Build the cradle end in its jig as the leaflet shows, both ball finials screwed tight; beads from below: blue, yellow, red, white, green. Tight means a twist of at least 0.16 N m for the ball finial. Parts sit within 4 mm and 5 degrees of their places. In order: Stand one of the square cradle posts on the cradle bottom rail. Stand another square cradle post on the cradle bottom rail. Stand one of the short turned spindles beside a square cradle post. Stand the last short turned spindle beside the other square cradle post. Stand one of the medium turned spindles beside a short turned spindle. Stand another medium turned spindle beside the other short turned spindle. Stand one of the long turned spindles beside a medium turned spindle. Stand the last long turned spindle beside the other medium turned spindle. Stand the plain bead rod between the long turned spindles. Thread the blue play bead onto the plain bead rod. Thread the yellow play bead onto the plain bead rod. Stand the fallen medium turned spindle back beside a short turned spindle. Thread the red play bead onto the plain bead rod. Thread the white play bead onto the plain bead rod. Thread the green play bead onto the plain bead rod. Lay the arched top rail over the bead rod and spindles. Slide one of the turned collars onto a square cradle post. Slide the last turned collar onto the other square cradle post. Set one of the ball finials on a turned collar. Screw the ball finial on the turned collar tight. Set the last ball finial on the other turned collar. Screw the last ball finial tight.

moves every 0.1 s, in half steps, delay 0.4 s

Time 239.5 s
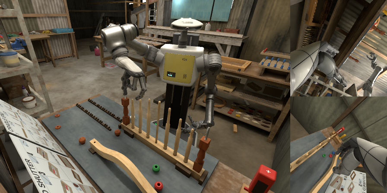C530 R491576389489597481586500449046t514520634i526582635m507582635r489544571e460535493 L586691487437423490550450571104t509510633i525388635m506387635r489387631e657662573

B549529529
B550529529
B546527527
B539523523
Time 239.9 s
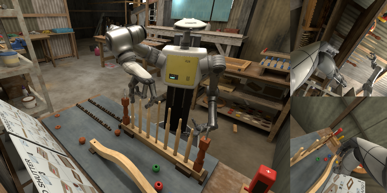C530 R505577365490597480589500455046t514520634i526582635m507582635r489544571e467535468 L594691470437423486545450574104t509510633i525388635m506387635r489387631e659662560

B530518517
B518510510
hold
hold
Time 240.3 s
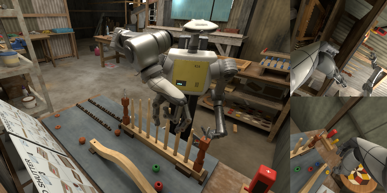C530 R526577337491598480593500462046t514520634i526582635m507582635r489544571e479535437 L606691449439423481539450577104t509510633i525388635m506387635r489387631e663662544

hold
hold
hold
hold
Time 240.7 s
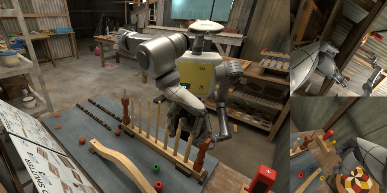C530 R530576332492597479593500464046t514520634i526582635m507582635r489544571e482534431 L608691445439423480538450578104t509510633i525388635m506387635r489387631e664662541

hold
hold
hold
hold
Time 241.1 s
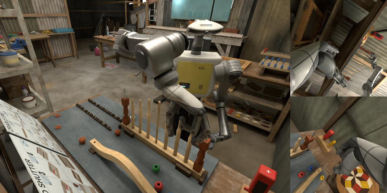C530 R530577331492598479593500464046t514520634i526582635m507582635r489544571e482535430 L608691444439423480538450578104t509510633i525388635m506387635r489387631e664662540

hold
hold
hold
hold
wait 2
